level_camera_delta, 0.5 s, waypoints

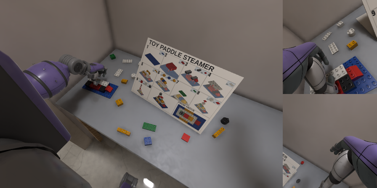R 381 14 204, 0 100 0, 50 0 87, 96, tips 15 -12 123, 21 106 124, 4 106 125, -13 107 122. L -224 557 488, 0 100 0, -41 0 -91, 20, tips 17 -22 106, 17 -71 108, 7 -44 74, -10 -40 66. Base. Head 30 55. Camera 614, 0 82 57, 100 0 0

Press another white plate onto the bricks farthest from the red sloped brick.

R500500500 L500500500500500500501t500500500i500500500m500500500r500500499 B512539438
